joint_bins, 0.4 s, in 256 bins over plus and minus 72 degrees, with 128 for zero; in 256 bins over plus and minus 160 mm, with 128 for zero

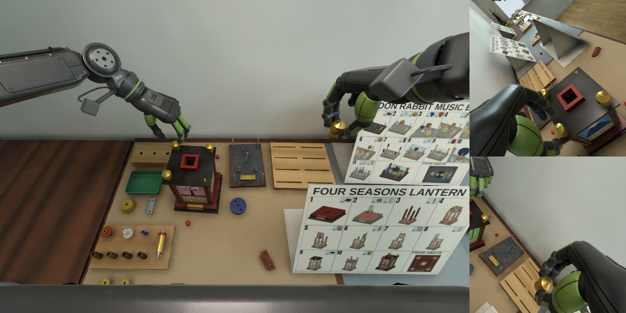R joints 95 66 -62 140 85 -89 56, 353 -189 408, 1 0 -100, 95 31 1, 18, tips 15 28 124, 24 61 125, 6 61 125, -10 43 56, -22 42 51. L joints 99 50 -110 92 132 -60 -71, 462 177 251, -1 -1 -100, 13 99 -1, 37, tips 15 -21 124, 24 -73 126, 6 -72 125, -10 -41 66, -21 -39 60. Torso joints 472. Base. Head 0 55. Camera 95 0 680, 57 0 -82, 0 -100 0

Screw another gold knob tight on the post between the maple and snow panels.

126 90 114 128 106 116 165 7 128 128 128 128 128 128 128 128 128 128 128 128 128 128 128 140 134 121 137 120 143 159 97 128 128 128 128 128 128 128 128 128 128 128 128 128 128 128 127 128 128 128 128 128
